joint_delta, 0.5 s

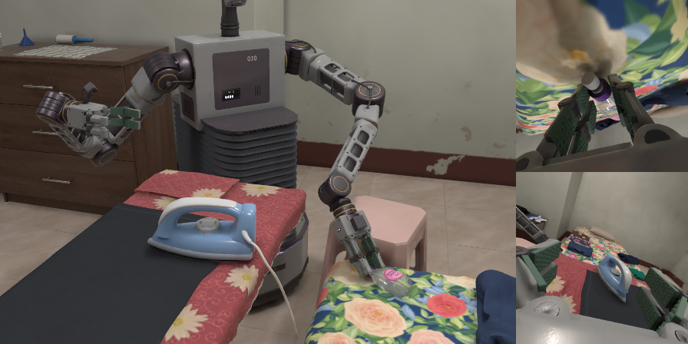R joints -26 33 62 125 -61 69 -54, 411 -475 419, 79 62 -7, 62 -78 12, 112. L joints 74 18 -105 71 -153 50 -93, 766 46 37, 74 0 -67, 0 100 1, 30. Torso joints 9. Camera 1624 -718 781, -82 42 -39, 46 89 -2

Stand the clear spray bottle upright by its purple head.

R500500500500500500500501 L500526493541488497503540
